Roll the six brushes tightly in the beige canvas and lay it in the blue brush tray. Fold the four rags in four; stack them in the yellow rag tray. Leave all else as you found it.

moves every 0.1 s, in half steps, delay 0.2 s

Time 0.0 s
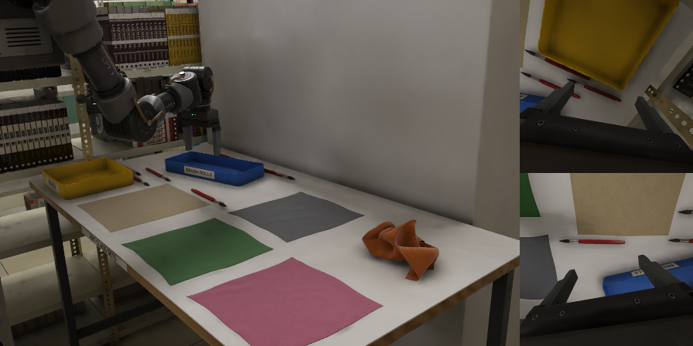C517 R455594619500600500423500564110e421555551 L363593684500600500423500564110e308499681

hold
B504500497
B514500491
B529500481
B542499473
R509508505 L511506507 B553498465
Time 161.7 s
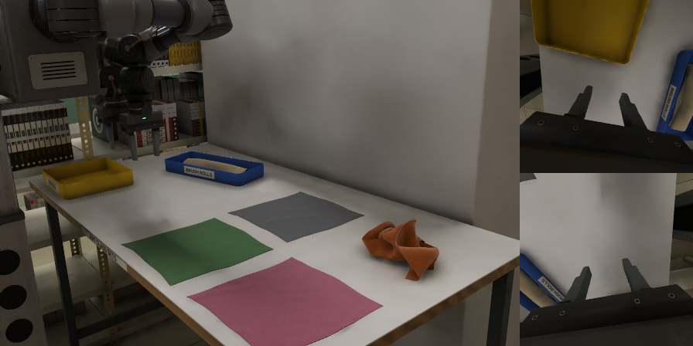C517 R416592600501600500420501440052e469497587 L390592635501600500580499560049e391499691

hold
hold
hold
hold
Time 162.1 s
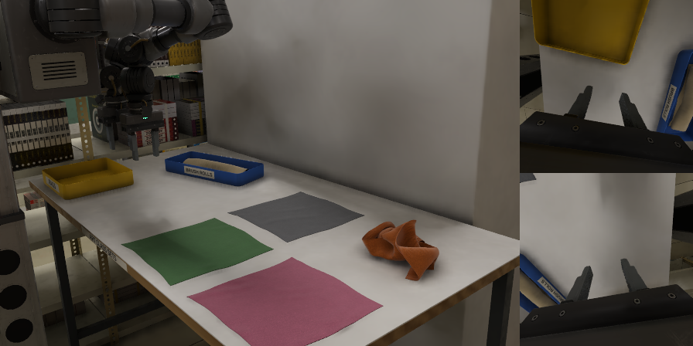C517 R417592600500600499420500440052e469497587 L391592635500600500580500560049e391499691

hold
B500500497
B499500491
B499500482
B498500475
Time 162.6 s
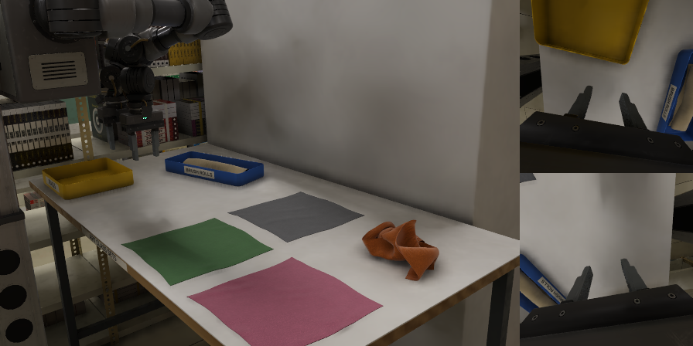C517 R417592600500600500420500440052e469497587 L391592635500600500580500560049e391499691

B498500468
R503500498 B498500462
L500500497 B497500455
B497500450
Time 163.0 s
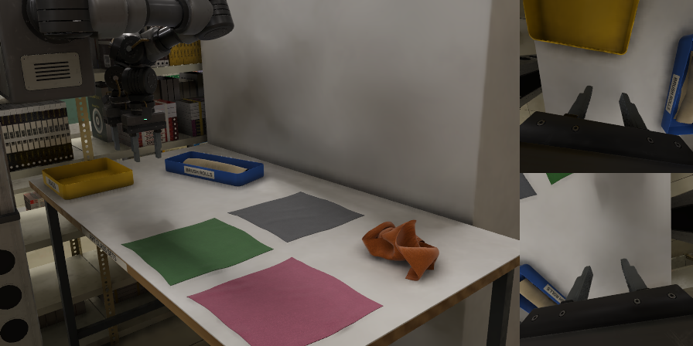C517 R419592595500600499415500447052e470497579 L396592632500600500585500553049e399499688

B496500444
B496500438
B495500433
B495500428
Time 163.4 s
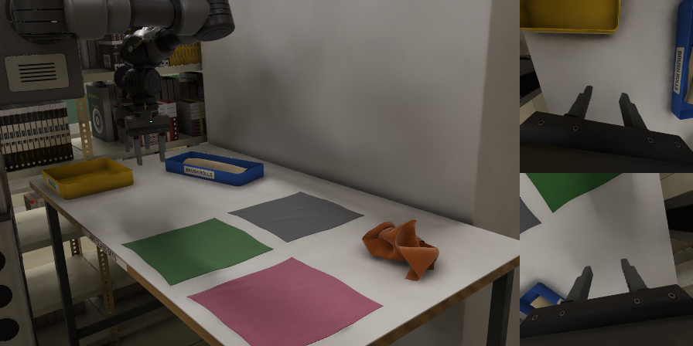C517 R424592584500600499409500460052e472497562 L406592624500600500591500540049e417499680

L502500499 B495500424
R499500498 B495500420
B495500418
B494500414
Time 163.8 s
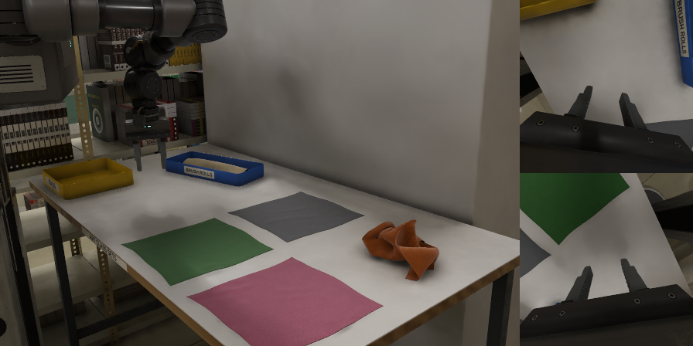C517 R427592568500600499402500480052e469497538 L418592611500600500598500520049e439499664

B494500413
B494501411
B494501411
B494501409
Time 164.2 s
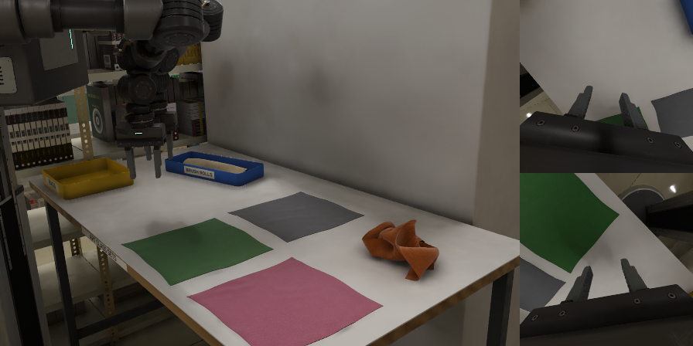C517 R426592550500600499400500504052e460497510 L428592594500600500600500496049e461499640

B494501411
B494501412
B494501413
B494501414
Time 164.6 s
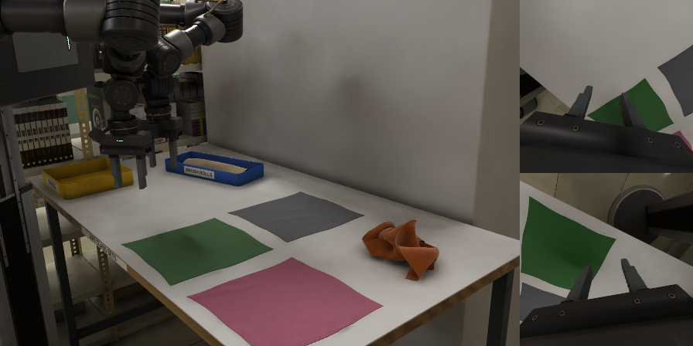C517 R420592531500600500404500529052e443497484 L434592573500600500596500471049e477499610

B495501418
B495500421
B495500425
B495500430
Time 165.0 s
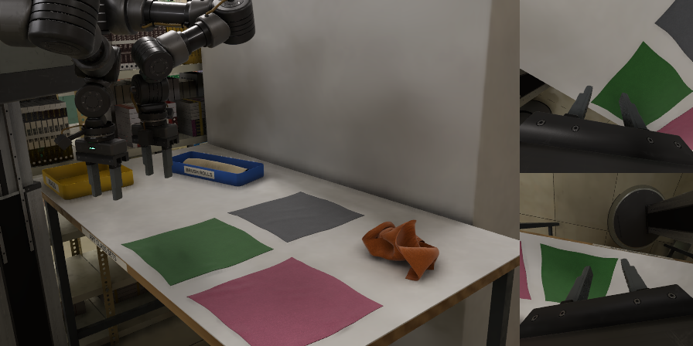C517 R411592515500600500414500551052e422497464 L434592553500600500586500449049e485499577

B496500434
B496500439
B496500445
B497500450
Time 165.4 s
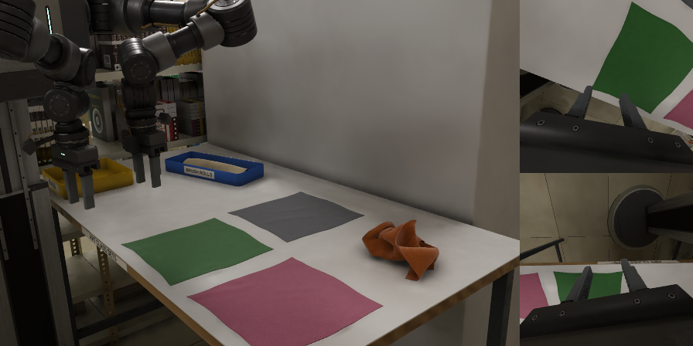C517 R400592505500600500426500567052e400497452 L430592537500600500574500433049e485499549

L500498503 B498500457
B498500463
L501500502 B498500470
R501500502 B498500477
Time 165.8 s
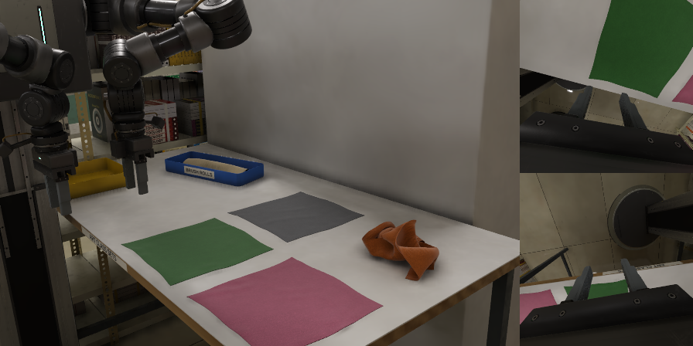C517 R392592498500600500436500577052e383497446 L426592526500600500564500423049e482499530

B499500485
B499500492
L501500502 B502500497
B508500500
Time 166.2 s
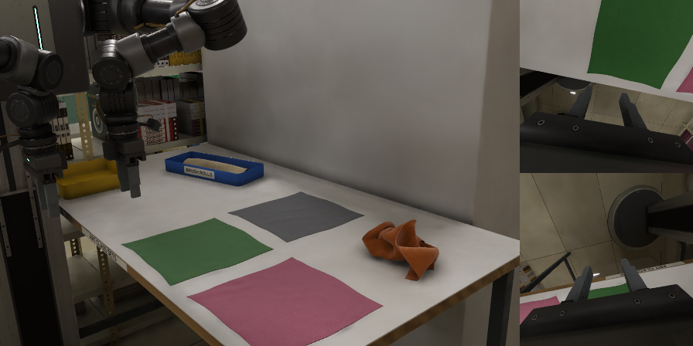C517 R388592496500600500441500581052e375497444 L424592522500600500559500419049e479499521

B518500500
B529500501
B539500500
B547500500
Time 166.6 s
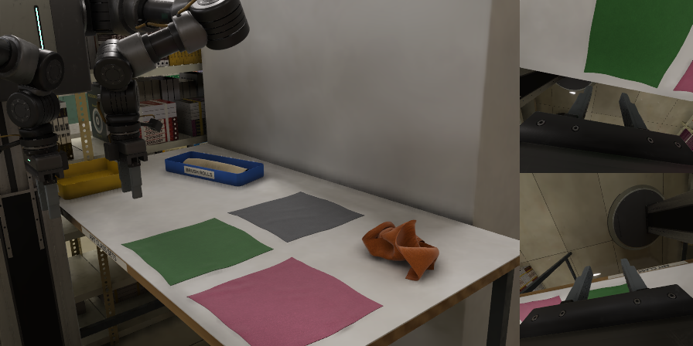C517 R390592493500600499441501581052e376497441 L426592519500600499559499419049e481499518

B554500500
B561500500
B567500500
B570500500
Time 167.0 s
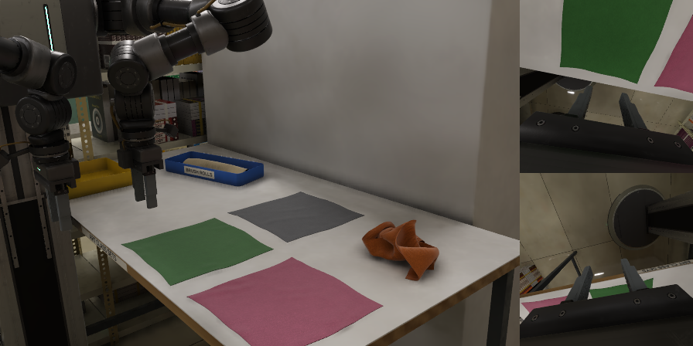C517 R402592476500600500441500581052e387497426 L438592502500600500559500419049e492499503

B571500500
B573500500
B573500500
B570500500
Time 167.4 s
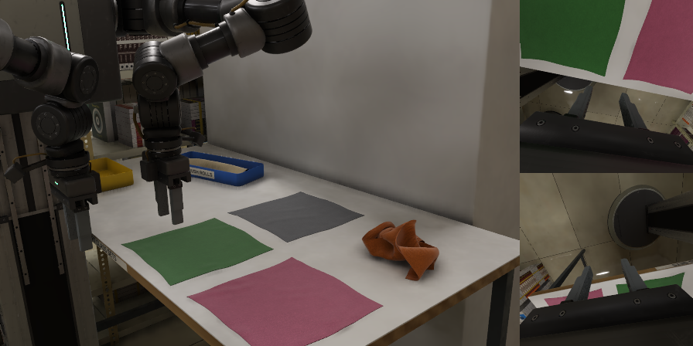C517 R420592453500600500441500581052e404497404 L455592478500600500559500419049e508499480

B567500500
B561500500
B556500500
L498498504500500500500 B549500500
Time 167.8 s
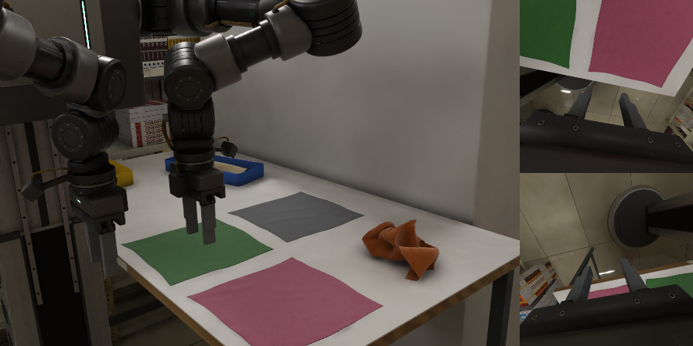C517 R436592429499600500441500581052e421497380 L472592455500600500559500419049e526499456

B540500500
B531500500
R498498504 B521500500
B511500500
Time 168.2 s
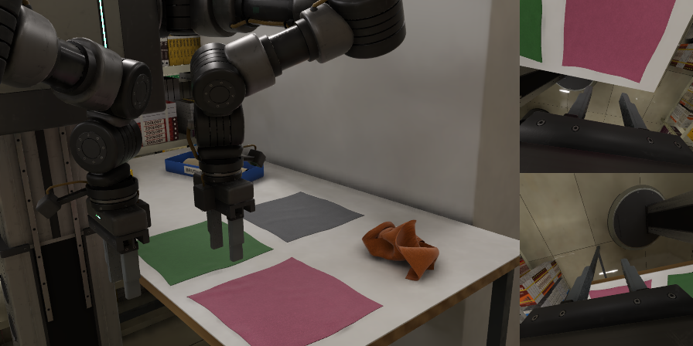C517 R448592414499600500441500581052e433497363 L484592439500600500559500419049e538499440

B504500501
B500500506
B501500514
L500500500 B501500522
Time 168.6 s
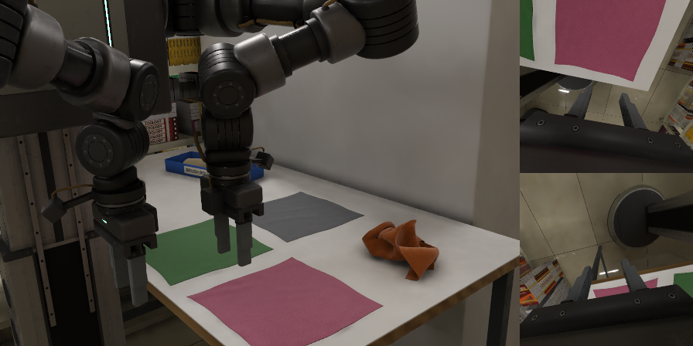C517 R450592411499600500441500581052e436497358 L486592436500600500559500419049e542499435

B502500528
B502500534
B503500541
B504500549
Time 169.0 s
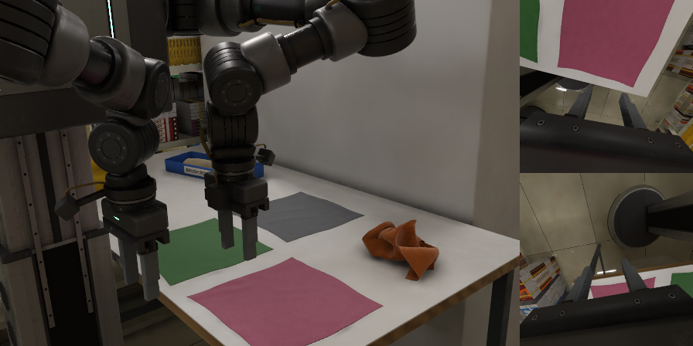C517 R455592414500600500435500576052e446497361 L489592442500600500565500424049e544499446

L500500503 B504500555
R501500502 B504501560
B505501564
B505501569
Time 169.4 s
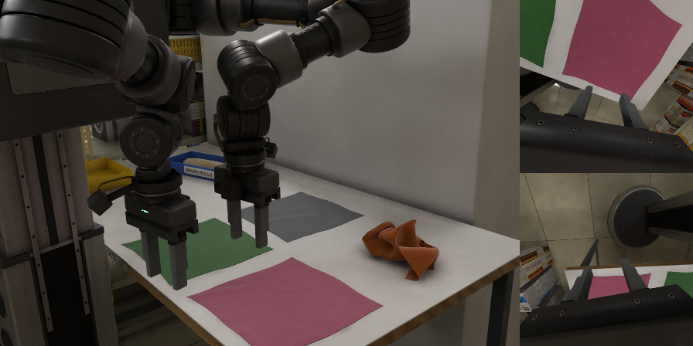C517 R463592420500600500426500567052e458497365 L493592452500600500574500433049e547499460

B505501573
B506501578
B506501581
R501500502 L501500502 B506501583
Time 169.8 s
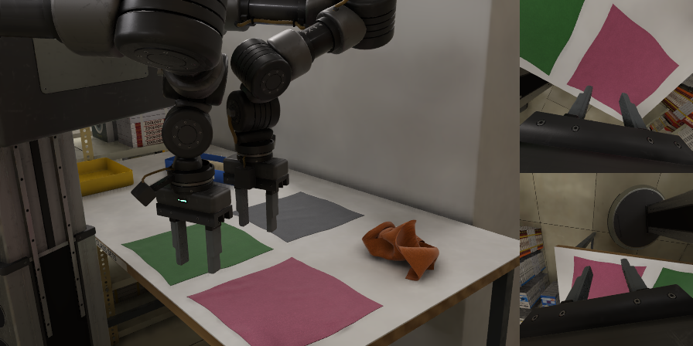C517 R474592431500600500414500550052e479497376 L496592469500600500586500450049e548499486

B506501586
B507501587
B506501587
B506501589
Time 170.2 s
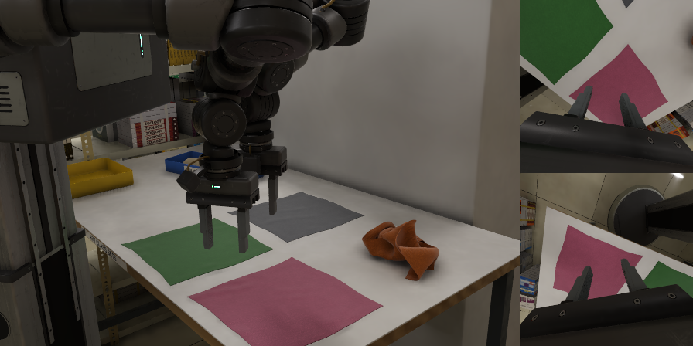C517 R483592447500600499404500528052e502497394 L496592489500600500596500472049e542499518

B506501588
B506501588
B506501589
B506501585
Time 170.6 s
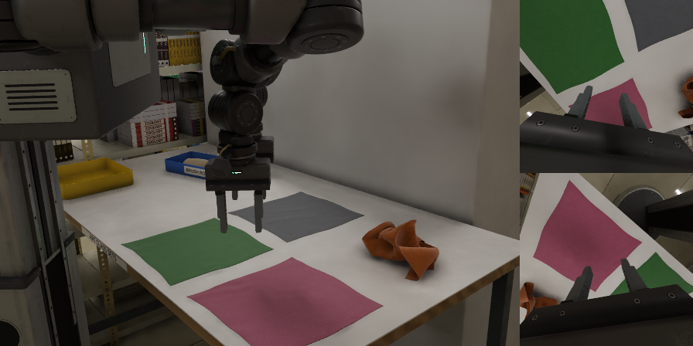C517 R489592465500600499400500503052e520497419 L490592509500600500600500497049e528499549

B506501582
B506501581
B505501576
B505501574
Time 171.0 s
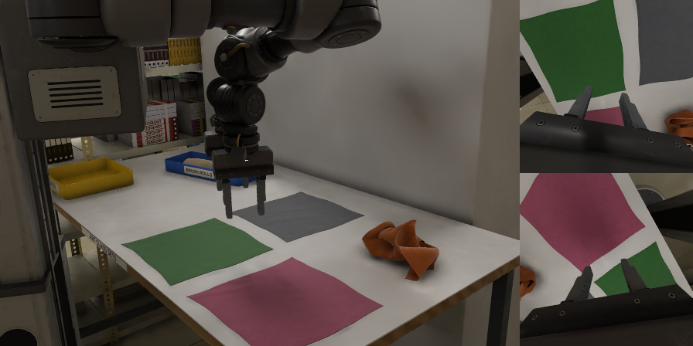C517 R489592484500600499402500479052e531497447 L480592527500600500598500521049e507499575

B505501568
B504501564
B504501559
B503501553
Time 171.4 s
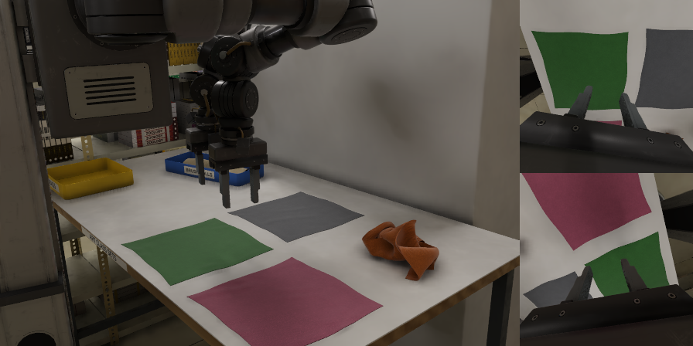C517 R487592499500600499409500459052e535497472 L469592540500600500591500541049e484499592

B503501547
B502501540
B503501535
L502500499 B502501527
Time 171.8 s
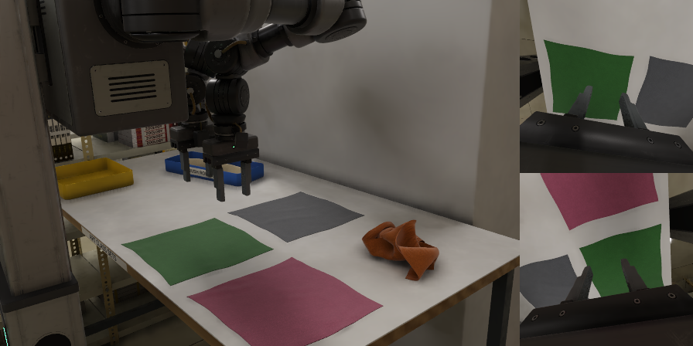C517 R482592510500600499416500446052e534497491 L459592547500600500584500554049e465499602

R502500499 B501501520
B500501513
L500498497 B500501508
hold
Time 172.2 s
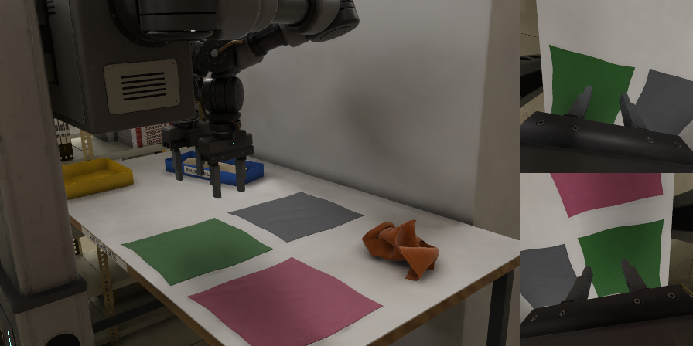C517 R480592515500600499420500440052e533497501 L454592550500600500580500560049e455499606

hold
R502500499
hold
hold
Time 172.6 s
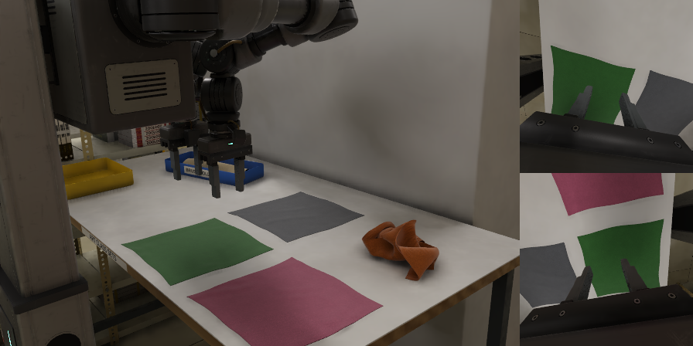C517 R480592515500600500421500439052e532497503 L453592550500600500579500561049e453499606

hold
R495514494500500500497 L496516495 B500500500
R491532489 L491532492
R485552484500502500500 L486550485500502500500
R484560482 L484560482
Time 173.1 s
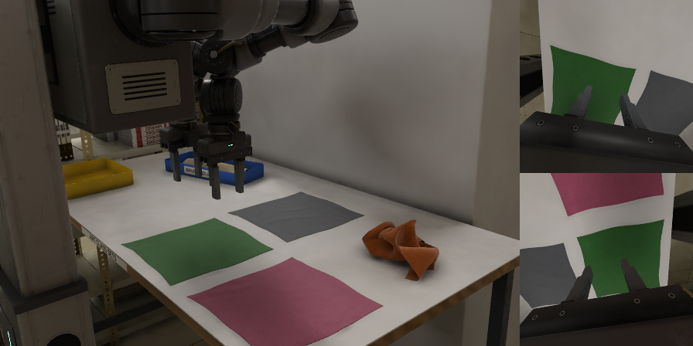C517 R479593514500600500421500439049e532497503 L453594550500600500579500561049e453500606

R480566478500502500500 L480568480500502500500
R480566478500502500500 L481568482500502500497
R480566478 L482566483
R483568478501502502497 L484566482500502500500
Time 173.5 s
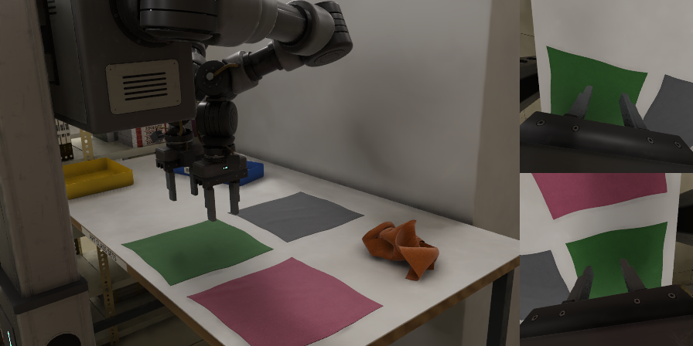C517 R476605511500600499420500440049e530508503 L450605546500600500580500560049e453513603

R485568481 L485568484500502500500
R488568484500502500500e492576473 L486568485e479558489
R491554489e493564475 L491554492
R495540494 L496538495
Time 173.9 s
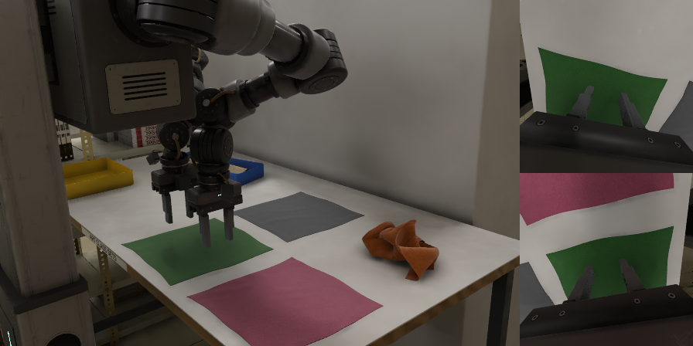C517 R473619507500600500419500441046e527521501 L446619543500600500581500559046e449526601

R500524500 L499524498
R500516500 L500518500
R501510502 L501512502
R500510500 L500510500
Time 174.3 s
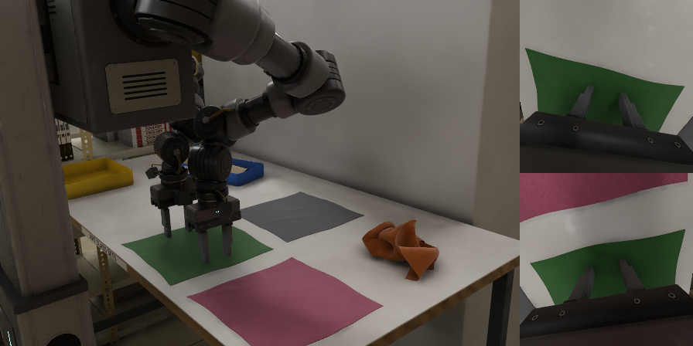C517 R472626506500600499419500441046e526531497 L445626542500600500581500559046e446533600

hold
hold
R500504500
R500504500500500500495 L500506500500502500495
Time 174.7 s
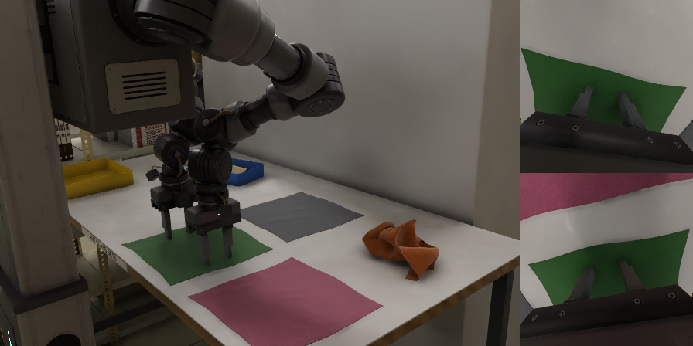C517 R472628506500600500419500441046e526532497 L446627543500600500581500559046e445534600

hold
hold
L500506500500500500497
hold
hold
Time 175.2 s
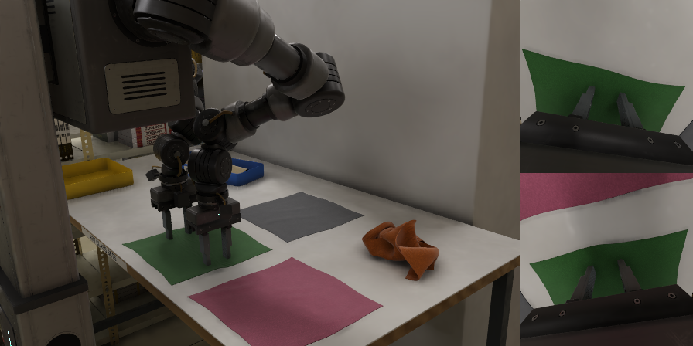C517 R472628506500600500419500441041e526532497 L446627542500600500582500558042e445534600

hold
hold
hold
hold
hold
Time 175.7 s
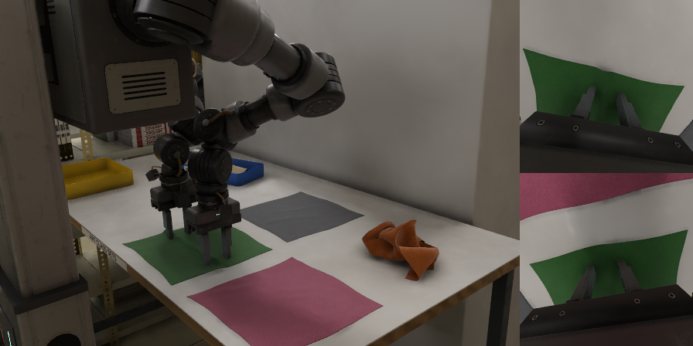C517 R472628506500600500419500441041e526532497 L446627542500600500581500558039e445534600

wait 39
R500504500500500500495 L500506500500500500495
hold
hold
R500504500500502500504
hold
R500504500500500500500
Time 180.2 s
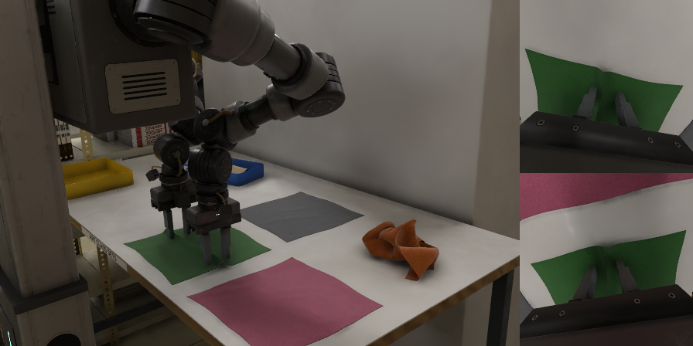C517 R472628506500600500419500441036e526532497 L446627542500600500581500558034e445534600

hold
R500504500500500500495 L500506500500500500495
hold
hold
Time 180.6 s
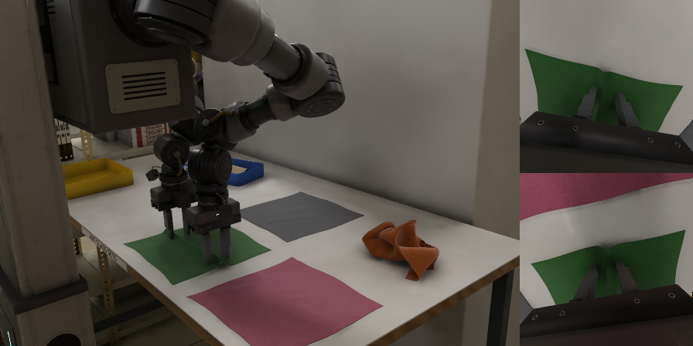C517 R472628506500600500419500442030e526532497 L446627542500600500581500558034e445534600

hold
R500504500500500500495 L498506501500500500495
hold
R500504500500500500497 L498506501500500500497
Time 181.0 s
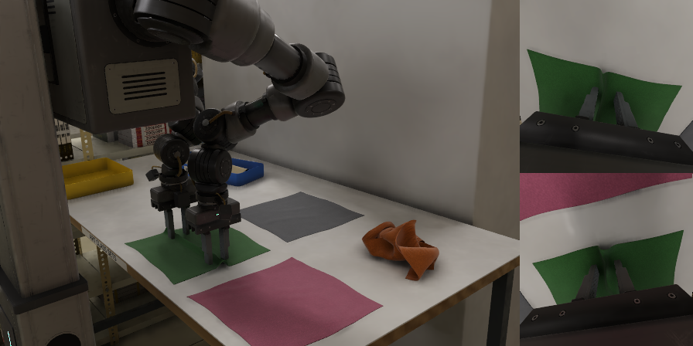C517 R472628506500600500419500442025e526532497 L446627542500600500581500558025e445534600

hold
R500504500500500500495 L500506500500500500495
hold
hold
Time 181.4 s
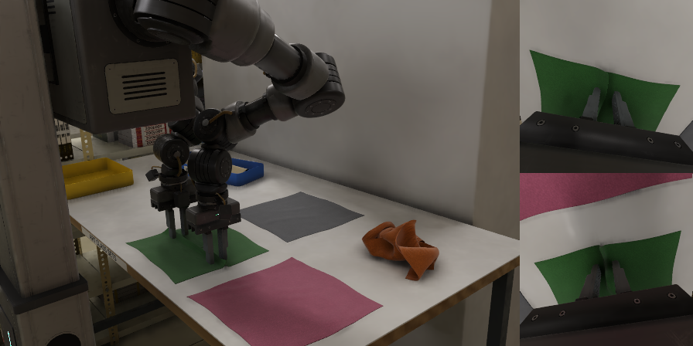C517 R472628506500600500419500442018e526532497 L446627542500600500581500558018e445534600

hold
R503504500500500500495 L501506502500500500495
hold
hold
hold
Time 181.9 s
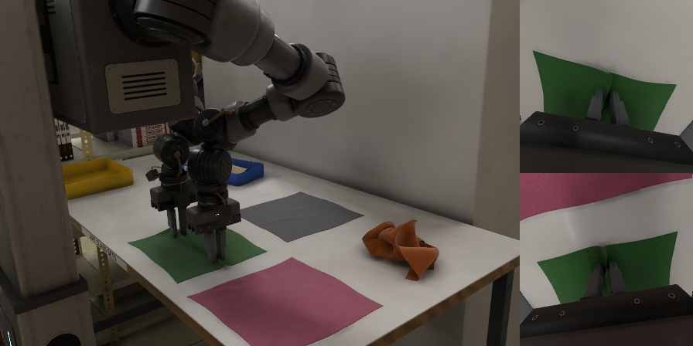C517 R472628506500600500419500442013e526532496 L446627542500600500581500558014e445534600

R500504500500500500496 L501506502500500500495
hold
R500504500500500500497 L500506503500500500497
hold
R502504499500500500497 L500506503500500500497
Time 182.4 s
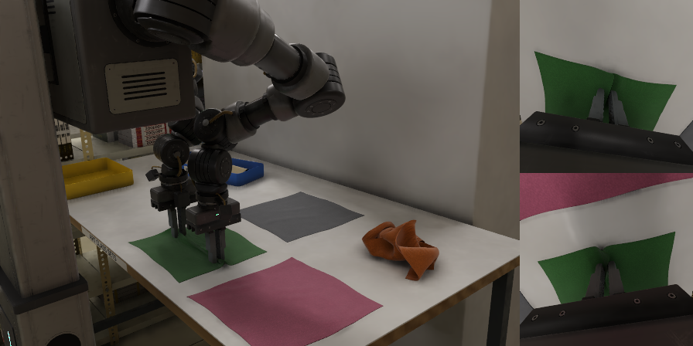C517 R472628506500600500419500442009e526532496 L446627542500600500581500558010e445534600

hold
hold
hold
hold
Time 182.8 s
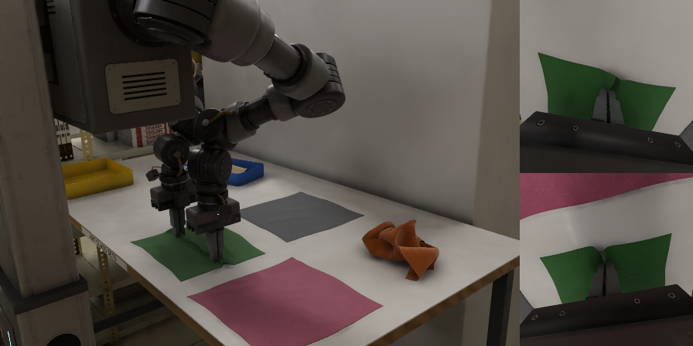C517 R472628506500600501419500442002e526532496 L446627542500600500581500558002e445534600

R502504499497500500504 L498506501501500502504
hold
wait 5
R503492498 L500494503
R504480499 L500480503
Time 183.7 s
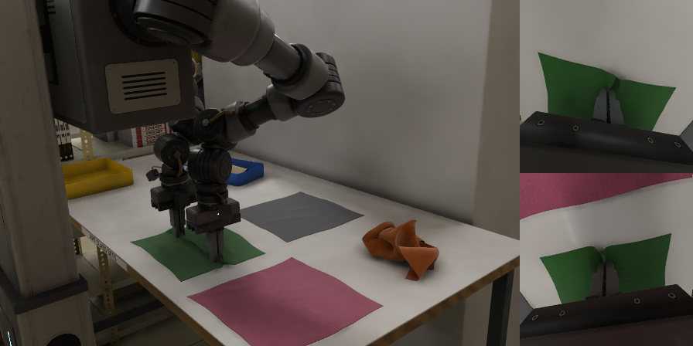C517 R472628506500600500419500441002e526532497 L446627542500600500581500558002e445534600

R503464500 L502464503
R502456503 L503454500
R501450502 L503450500
R504450502 L504450502
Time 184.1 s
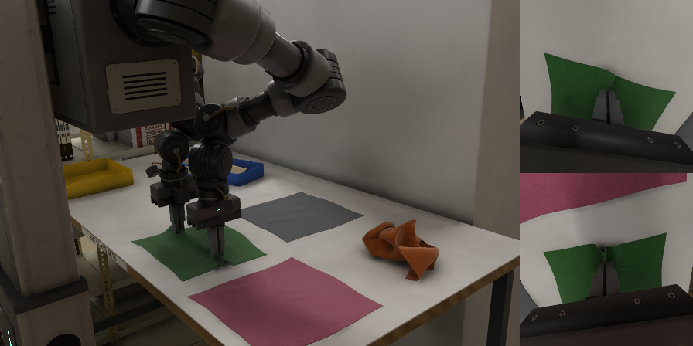C517 R472624506500600500419500442002e527529497 L446624543500600500581500558002e446532600

R505450504 L505450504
R506450505e508454514 L506450505
R506452505e504452515 L506452505
R505450504500500500500e499442518 L506452505
